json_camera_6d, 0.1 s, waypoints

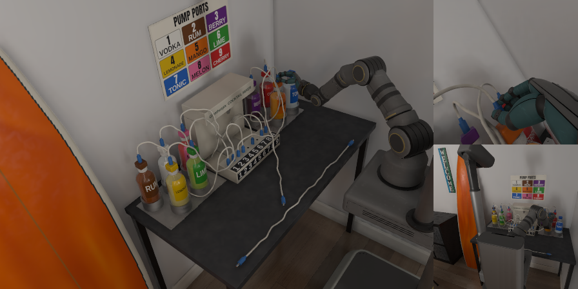R 279 -295 1669, -94 -4 35, 24 -79 56, 7, tips 19 33 104, 23 53 107, 6 51 106. Base. Camera 1072, -11 -78 -62
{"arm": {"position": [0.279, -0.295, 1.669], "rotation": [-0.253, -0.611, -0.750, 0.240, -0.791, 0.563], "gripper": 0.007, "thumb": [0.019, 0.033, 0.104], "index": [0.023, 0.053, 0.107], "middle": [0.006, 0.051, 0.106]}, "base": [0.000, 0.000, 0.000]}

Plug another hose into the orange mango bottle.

{"arm": {"position": [0.280, -0.286, 1.674], "rotation": [-0.263, -0.624, -0.736, 0.238, -0.781, 0.578], "gripper": 0.000, "thumb": [0.015, 0.049, 0.097], "index": [0.018, 0.037, 0.102], "middle": [0.005, 0.039, 0.100]}, "base": [0.000, -0.001, 0.000]}
